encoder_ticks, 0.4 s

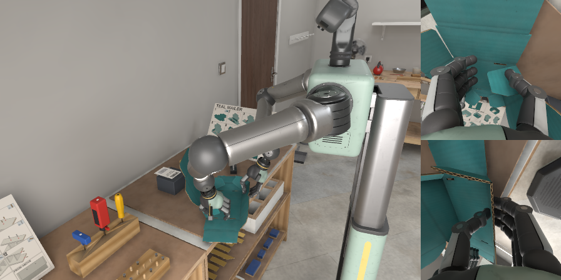R joints 65 29 -112 122 -60 -61 -20, 373 -75 873, 42 10 -90, -88 -20 -43, 0, tips 0 -7 144, 23 8 146, 0 7 146, -23 7 146. L joints 81 44 -120 104 -36 2 -23, 445 124 880, -4 -43 -90, 97 18 -13, 51, tips 0 36 145, 23 -33 147, 0 -33 147, -23 -33 147. Torso joints 866. Base. Camera 85 1073 1654, 34 -85 -40, -93 -36 -3
2790,2376,768,3436,1363,1352,1818,0,0,-7,144,23,8,146,0,7,146,-23,7,146,2964,2547,688,3227,1639,2066,1787,51,0,36,145,23,-33,147,0,-33,147,-23,-33,147,866,0,0,2048

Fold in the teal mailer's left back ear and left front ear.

2790,2377,767,3438,1367,1350,1815,0,0,21,126,23,-6,140,0,-9,138,-23,-10,137,2963,2452,709,3185,1600,2053,1852,49,0,34,145,23,-33,147,0,-33,147,-23,-33,147,867,0,0,2048
